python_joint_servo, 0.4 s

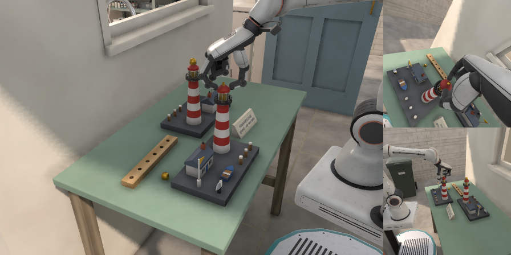R joints -11 -19 120 10 58 -57, 466 177 249, -2 2 -100, 74 67 0, 18, tips 24 40 155, 24 95 157, 9 64 89, -15 61 80, -32 60 73. Torso joints 410. Base. Camera -68 939 666, 57 -64 -51, -76 -65 -2
arm.servo_j([-0.198, -0.330, 2.091, 0.178, 1.012, -1.003])
arm.gripper.move(0.018)
arm.move_thumb(0.024, 0.040, 0.155)
arm.move_index(0.024, 0.095, 0.157)
arm.move_middle(0.009, 0.064, 0.089)
arm.move_ring(-0.015, 0.061, 0.080)
arm.move_little(-0.032, 0.060, 0.073)
torso.move(0.410)
base.move(0.000, 0.000, 0.000)

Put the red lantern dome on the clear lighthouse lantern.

arm.servo_j([-0.197, -0.329, 2.090, 0.177, 1.013, -1.003])
arm.gripper.move(0.019)
arm.move_thumb(0.024, 0.039, 0.155)
arm.move_index(0.024, 0.096, 0.157)
arm.move_ring(-0.014, 0.061, 0.080)
arm.move_little(-0.031, 0.060, 0.073)
